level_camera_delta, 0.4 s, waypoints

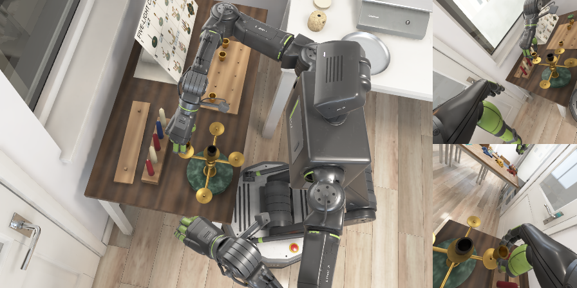R -41 1203 534, 0 100 -1, -42 0 -91, 22, tips 15 28 124, 24 66 125, 6 64 125, -10 42 56, -22 42 51. L 23 1049 208, 0 100 0, 76 0 -65, 96, tips 15 12 123, 21 -106 124, 4 -106 125, -13 -107 122, -28 -104 102. Base. Camera 1448, 4 91 41, 100 -5 0

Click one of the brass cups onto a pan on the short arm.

R499513504496500496485t501519495i498490497m500491497r500500500l501499501 L500500500 B500500500
